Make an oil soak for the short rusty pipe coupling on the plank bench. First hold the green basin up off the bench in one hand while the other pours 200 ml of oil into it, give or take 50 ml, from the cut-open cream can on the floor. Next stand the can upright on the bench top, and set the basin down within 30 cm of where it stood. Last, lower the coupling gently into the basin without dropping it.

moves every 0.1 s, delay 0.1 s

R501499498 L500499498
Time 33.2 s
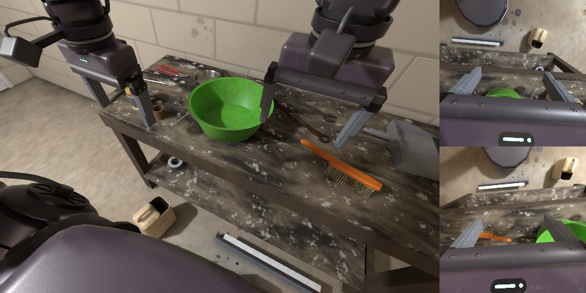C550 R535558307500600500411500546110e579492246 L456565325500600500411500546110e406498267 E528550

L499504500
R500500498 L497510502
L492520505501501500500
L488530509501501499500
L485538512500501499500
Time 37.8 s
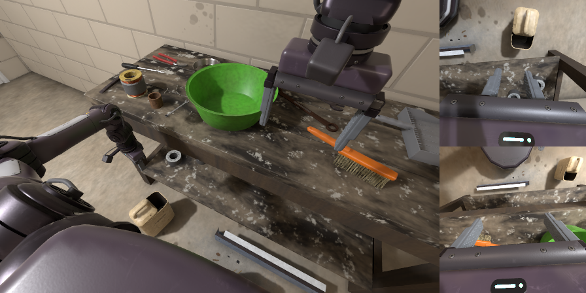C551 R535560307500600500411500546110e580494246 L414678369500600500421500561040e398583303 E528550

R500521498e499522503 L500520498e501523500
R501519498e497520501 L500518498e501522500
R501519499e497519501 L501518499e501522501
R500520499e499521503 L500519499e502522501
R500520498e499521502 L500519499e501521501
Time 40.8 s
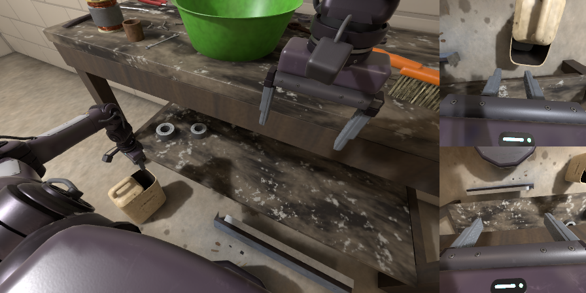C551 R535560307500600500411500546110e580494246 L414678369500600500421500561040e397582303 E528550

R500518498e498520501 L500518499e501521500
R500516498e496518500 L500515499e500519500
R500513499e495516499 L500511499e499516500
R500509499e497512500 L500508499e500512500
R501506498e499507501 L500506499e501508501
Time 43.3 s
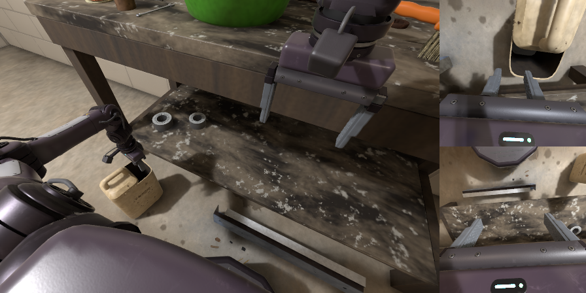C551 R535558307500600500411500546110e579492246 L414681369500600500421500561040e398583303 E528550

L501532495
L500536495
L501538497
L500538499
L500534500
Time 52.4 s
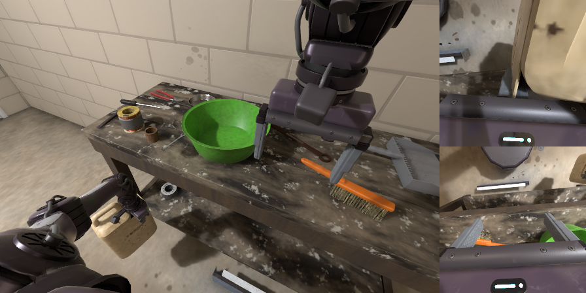C542 R533561306500600500410500543110e579495246 L410716362500600500420500559003e412602301 E526541

L490460500499506503500
L481455502498511504500
L475456503498515504500
L471462503498517505500
L471469502497517505500
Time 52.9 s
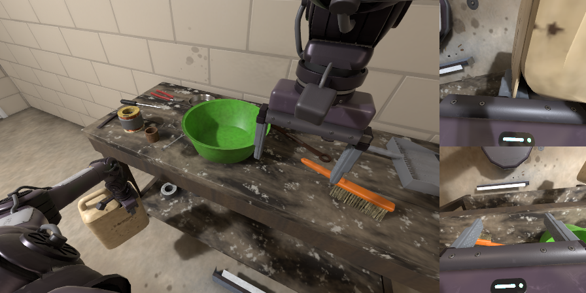C542 R533561307500600500410500543110e579495246 L401697364497600497433500574003e401590301 E526541

R501501500501497500500 L470474503497517505500
R502502503502493500500e495497499 L470478504497518506500
R503504505502489499500 L470481503497518506500
R503505506503485499500 L470482504498517505500
R503506508503483499500 L470484504498517505500
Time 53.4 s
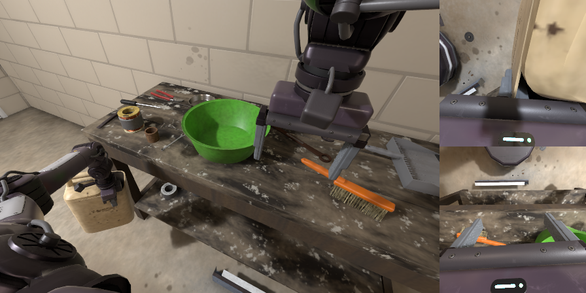C542 R534563309501600502405500531110e579494245 L384686366489599492462503593003e402585305 E526541

R504506510503482499500 L470485504498517506500
R503506510503482499500 L471484504498517506500
R503506510504482499500 L470482504499517505500
R503507510504482499500 L470480503499517505500
R503506510504482499500 L469478503499518505500
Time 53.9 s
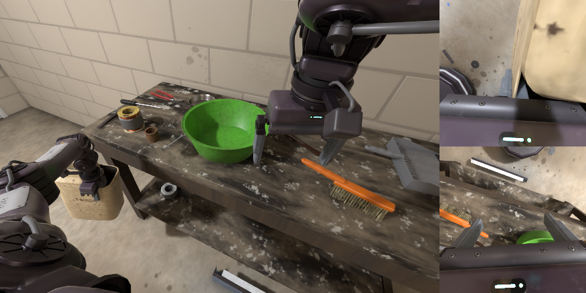C542 R535566315501600509400501496110e580495246 L367678368480598492495508600003e403581309 E526541

R503506510504482499500e496500502 L470475503500518504500
R503507510503482499500 L470471502501518504500
R502506510503482499500 L470467501502517504500
R502506511504482499500 L470463501502517504500
R502506511504482499500 L471457501502517504500
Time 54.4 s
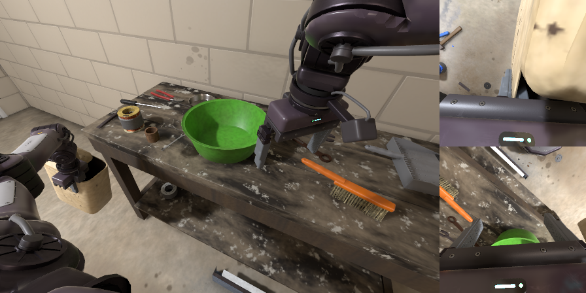C542 R536571323499599516409505459110e580496247 L349662369472596499533511594003e397572305 E526541

R502507511504482499500 L473453500503517503500
R502507512504482498500 L475450498504515502500
R501506512504482498500 L477448497505513502500
R501506512504482499500e496501505 L480448497506511501500
R501506512504482499500 L484447496506510500500
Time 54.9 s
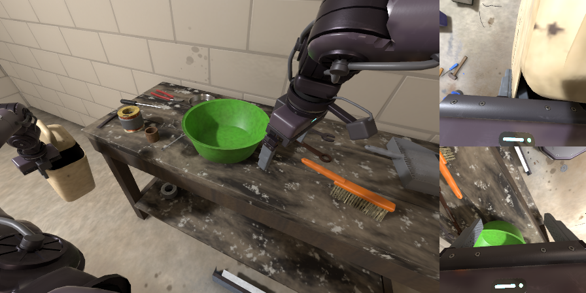C542 R536574330496598521427511433110e580497249 L336639369472595510557508582003e389557296 E526541

R501507513505482499500 L488445496506510500500
R500507514505482499500 L494445497507511500500e495488489
R499507514504482498500e494505510 L503445500508512499500e495489487
R499506514504482498460e494500512 L512446503509514499500e494482483
R498506516505482499460e495501512 L523449507510516499500e495473479
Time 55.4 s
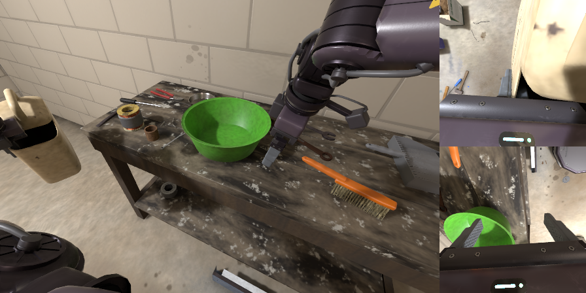C542 R535578339490596526455519413110e579498252 L333610368478594524574500568003e385546286 E526541

R498509516505482498460 L534457507509517500500e497472478
R498508518505483498500 L542462510509516500500e499473479
R496508520505483498462 L547468512508516499500e501476483
R494508523506482499500 L550474513508516498500e500486487
R492510524506482499500 L551479513508515498500e498498491
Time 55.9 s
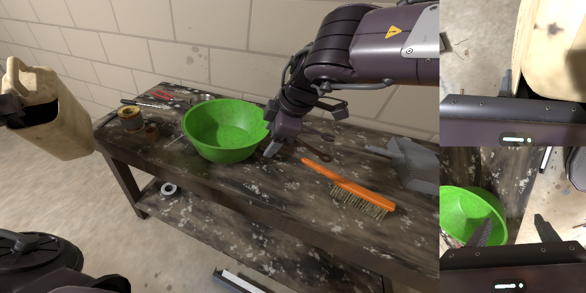C542 R533584352483594530492529405060e575503259 L356589375491590542593492537003e385533274 E526541

R491512525506483498500 L552481514508514498500e498502495
R490515526506483498500 L552483514508514498500
R489521527506483498500e491528527 L553485513507513498500
R489527527506484499500e495536529 L552487512507512498500
R492530521505489499500e496536526 L546490511506511498500
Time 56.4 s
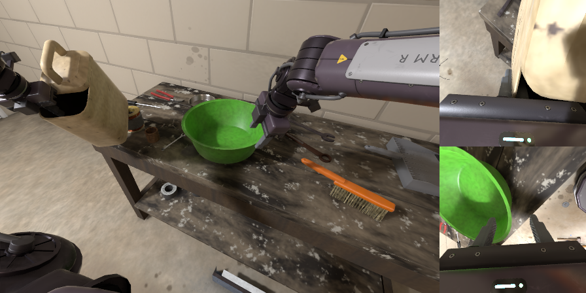C542 R527594366477592532522537410060e571515271 L382583382503586551599489513003e384535273 E526541

R494528514503493499500e494531520 L539492509505510498500
R495521507502496500500 L528493506504507498500
R497513502 L519494503504504498500
R499505499 L510494500
L504495499
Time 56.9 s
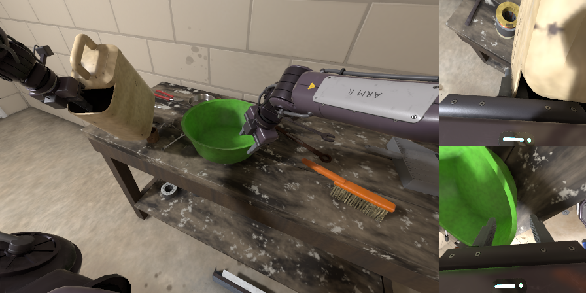C542 R524606373474591533531541414060e569524277 L399581386511583554599488499003e384536275 E526541

L501496499502500497500
L501497499503500496500
hold
L501496498502500498500
hold
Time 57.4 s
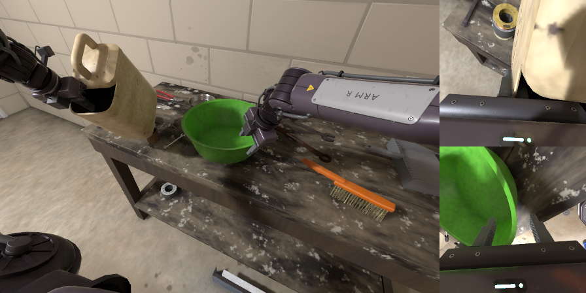C542 R524606373474590534531541414060e570524277 L399581387512582555599486498003e384537274 E526541

L501496498502500497500
R502498497
R502498496
hold
hold
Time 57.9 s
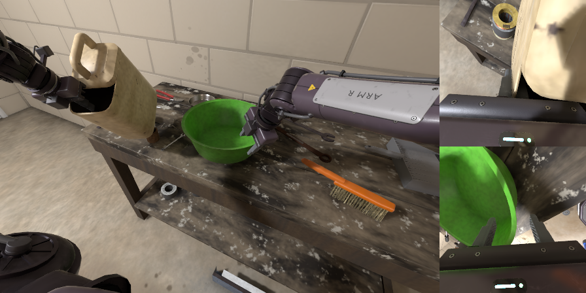C542 R524606372474590534531541414060e570524276 L399581387513582555599485498003e384537274 E526541

hold
R500502498
R499506499
R497511501e495515508
R496516503e495521510
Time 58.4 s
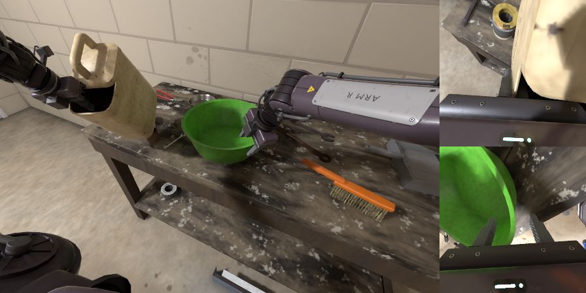C542 R524608373474591534531541414060e570527278 L399581387513582555599485498003e384537274 E526541

R495521504e491523511
R494523505e488524511
R495520505e489525510
R496515504
R498510502
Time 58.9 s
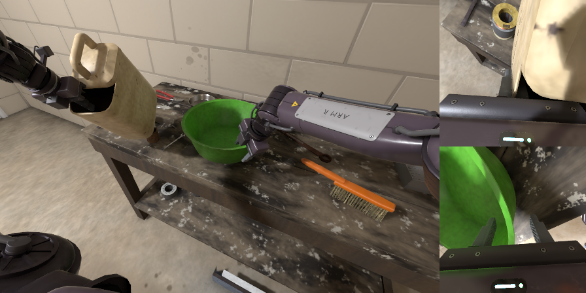C542 R520621377474591533531541414060e566538282 L399581386513582555599485498003e384537274 E526541

R499505500
R500502499
hold
hold
R501498497500500500460
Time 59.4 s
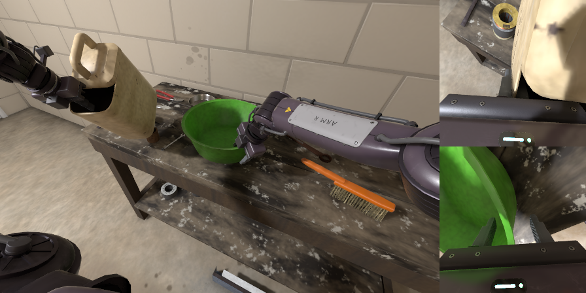C542 R520622377474590534531541414060e565539283 L399581386513582555599485498003e384537274 E526541

R501498497500500500460
R501499497500500500460
hold
R501499498500500500460
R500499498500500500466
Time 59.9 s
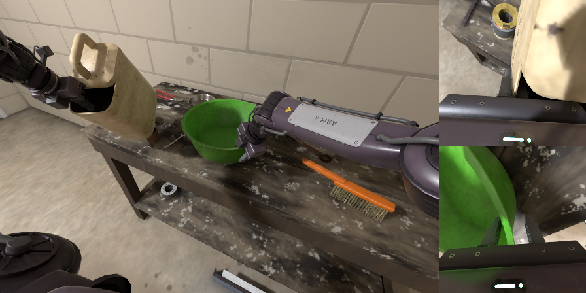C542 R520622377474591533531540414027e565539283 L399581386513582555599485498003e384537274 E526541

hold
hold
hold
hold
hold
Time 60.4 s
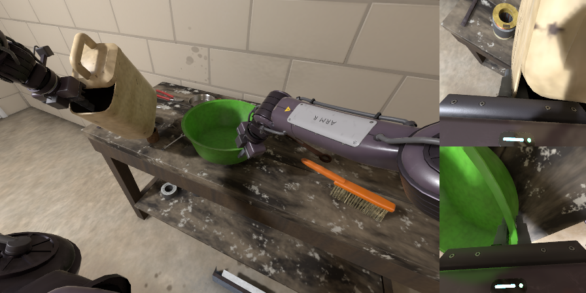C542 R520622378474590534530541414010e565539283 L399581387513582555599485498003e384537274 E526541

hold
hold
R502494496
R502487494
R503477490
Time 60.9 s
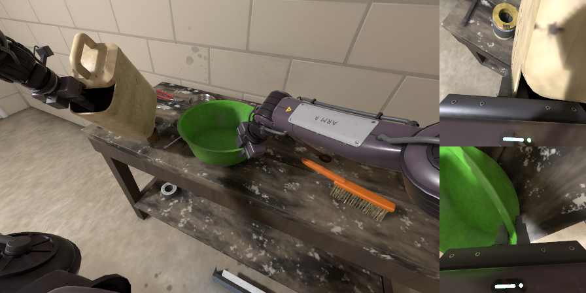C542 R520620376475591532531539413010e565538282 L399581386513582555599485498003e384537274 E526541

R505468485 L502494498503501498500
R508464478500500500500 L508490498504502497500
R510465472499500500500 L516485499506504496500
R512470467498499500500 L526478501508508495500
R513474464498499500500e520476481 L536472501510511495500
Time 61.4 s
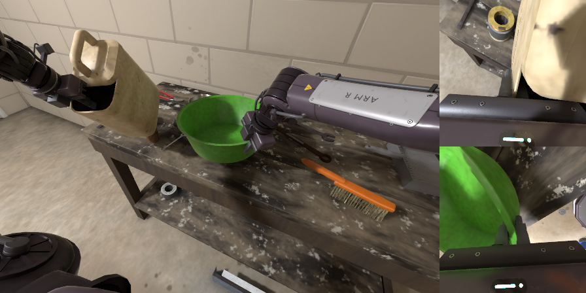C542 R525604364476593529532536412010e576524275 L405577387520579559598482490003e384537273 E526541

R513477462497499500500 L544468502512512494500
R514481460497499499500 L547467502513513493500
R514484458497499499500 L549466503513513493500
R514486457497499499500 L550468502512513493500
R515489458496499499500 L552470502511513493500
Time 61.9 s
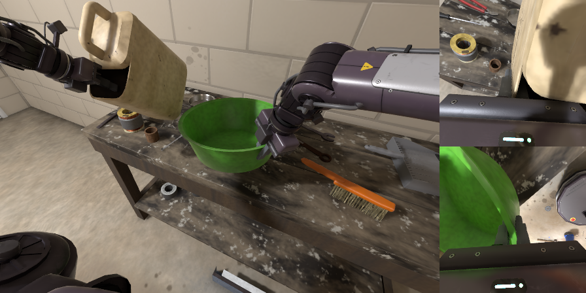C542 R532594342478595522534528410010e588513262 L431560390542563566590479462004e383541275 E526541

R514491459496499499500 L552471501511513494500
R512493464497499499500e515492481 L552473501510512494500
R510495470498499500500e512493484 L553475501510512494500
R507496478499500500500 L554478501509511495500
R505497486500500500500 L554481500508510496500
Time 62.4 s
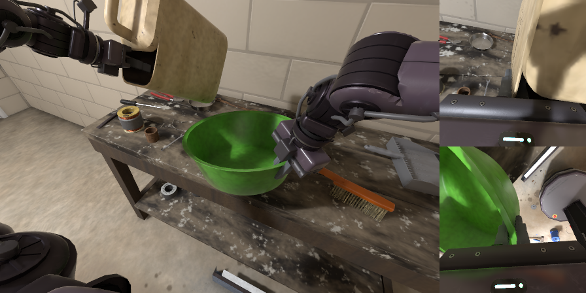C542 R537592326480597515536522409010e595509253 L457549391559549564579482441004e386550289 E526541

R503498493 L555485501507510495500
L556487501506510495500
L556491500504509496500
L555495498504507497500
L555500497503506498500
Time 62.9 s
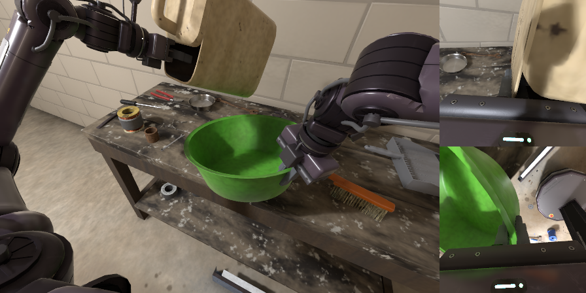C542 R538592324480597514536521409010e596509251 L487545392570543557567487427004e402563313 E526541

L554504497502505499500
L553508497501504500500
L552510498501504499500
L552511498502504498500
R499498498502500501500 L551512497503503497500
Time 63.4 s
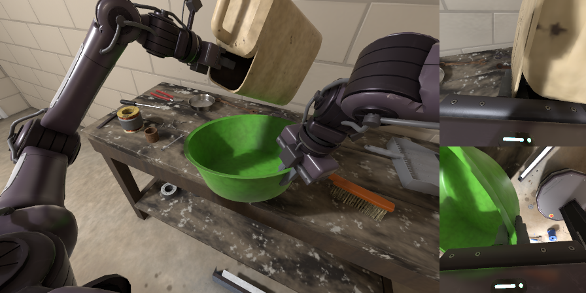C542 R538592323480597514536521409010e596509251 L516551393572544553562493422004e420567326 E526541

L549513496505503494500
R500498498 L545513496507504491500
L531512496507503489500
L515507496506502488500
L503502496505501490500
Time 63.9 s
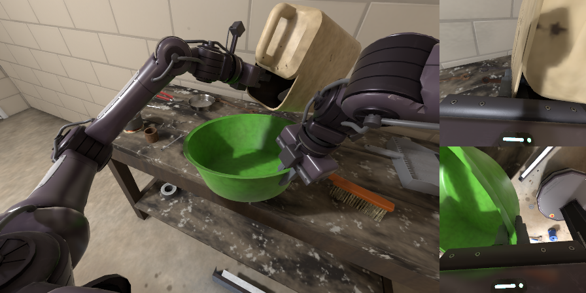C542 R537592323480597515536522409010e595509251 L539559392579531554557496418004e425577326 E526541

L499499496503500493500
hold
hold
hold
L500497498
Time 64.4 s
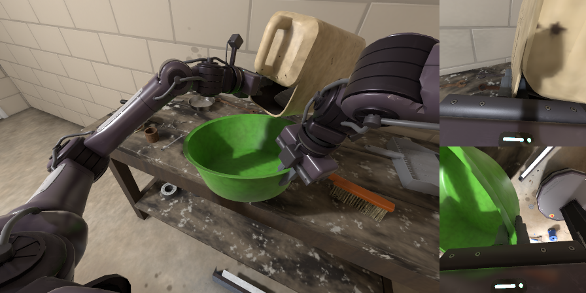C542 R538592324480597515536521409010e596509251 L540560392580524554557496418004e424579325 E526541

hold
hold
L501495497
R499498498 L501494496
hold
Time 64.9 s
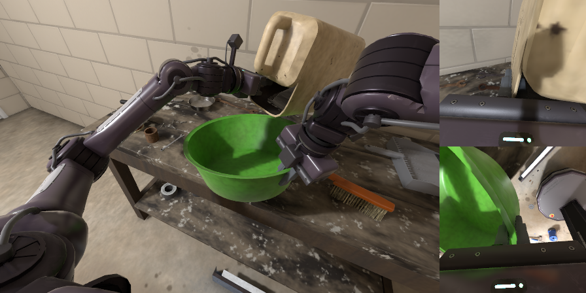C542 R538592323480597515536521409010e596509251 L540560392580524554557496418004e424579325 E526541

L500496497500500497500
hold
hold
hold
hold
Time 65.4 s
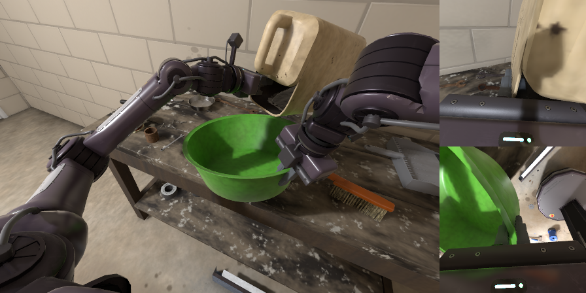C542 R537592323480597515536521409010e596509251 L539560391580524554557495418004e424579325 E526541

hold
hold
hold
hold
hold
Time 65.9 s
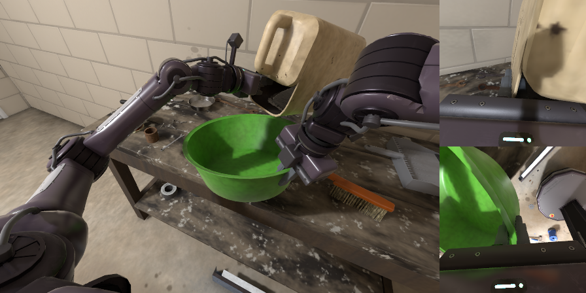C542 R537592323480597515536521409010e596509251 L539560391580524554557495418004e424579325 E526541

hold
hold
hold
hold
hold
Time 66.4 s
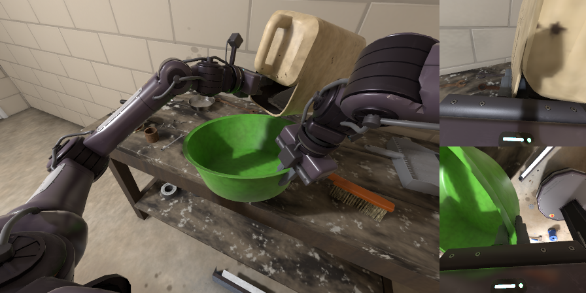C542 R537592323480597515536521409010e596509251 L539560391580524554557495418004e424579325 E526541

hold
L500497497501500495500
L499498496502500493500
L498499496503500494500
L499498496503500494500
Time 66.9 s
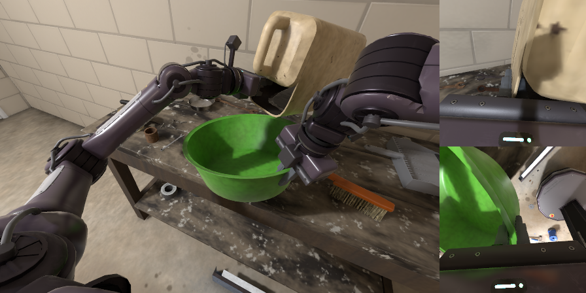C542 R537592323480597515536521409010e596509251 L539560391581520555557495418004e421581323 E526541

hold
hold
hold
hold
hold
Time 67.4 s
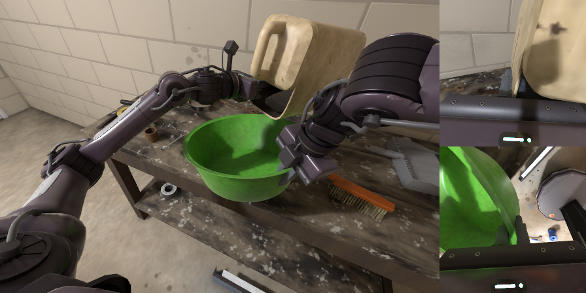C542 R537592323480597515536521409010e596509251 L539560391582517555557495418004e421582322 E526541

L501497498
hold
hold
L501496497
hold
